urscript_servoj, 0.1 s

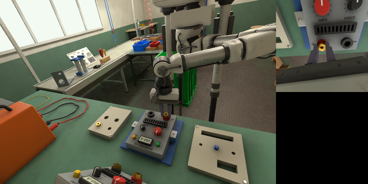R joints -63 99 90 130 83 84 -78, 605 -16 68, 0 0 -100, 20 -98 0, 21. Torso joints 636. Camera 1027 161 468, -70 -51 -50, -49 85 -17
servoj([-1.0984, 1.7365, 1.5735, 2.2759, 1.4446, 1.4621, -1.3681])
rq_move(207)
set_torso([0.636])

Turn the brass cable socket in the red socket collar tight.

servoj([-1.0979, 1.7150, 1.5637, 2.2759, 1.4554, 1.4840, -0.8570])
rq_move(255)
